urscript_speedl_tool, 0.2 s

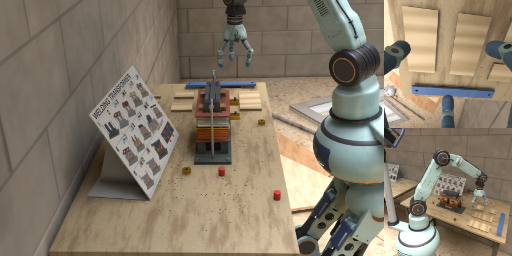R 137 612 1878, -3 100 0, -89 -3 45, 100, tips 0 -58 147, 50 29 147, -50 29 147. Base. Camera 802, -2 43 90, 100 4 0

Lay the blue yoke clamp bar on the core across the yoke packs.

speedl(in_tool([-0.250, 0.043, 0.131, 0.02, -0.05, 1.56]), a=5)
rq_move(74)
set_thumb([0.000, 0.000, 0.000])
set_index([0.000, 0.000, 0.000])
set_middle([0.000, 0.000, 0.000])
set_base([0.000, 0.000, 0.00])
